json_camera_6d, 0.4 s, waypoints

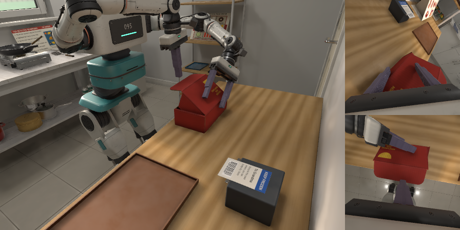R 26 -171 886, 14 83 54, -52 53 -67, 0. L 169 -59 867, -35 92 -16, -78 -38 -50, 88. Base. Camera 480, -5 -87 -50
{"right": {"position": [0.026, -0.171, 0.886], "rotation": [0.841, 0.187, -0.508, -0.522, 0.527, -0.671], "gripper": 0.000}, "left": {"position": [0.169, -0.059, 0.867], "rotation": [0.525, 0.051, -0.850, -0.777, -0.378, -0.503], "gripper": 0.088}, "base": [0.000, 0.000, 0.000]}

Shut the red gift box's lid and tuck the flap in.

{"right": {"position": [0.032, -0.161, 0.906], "rotation": [0.839, 0.195, -0.508, -0.538, 0.444, -0.717], "gripper": 0.000}, "left": {"position": [0.168, -0.058, 0.867], "rotation": [0.522, 0.051, -0.851, -0.780, -0.376, -0.500], "gripper": 0.088}, "base": [0.000, 0.000, 0.000]}
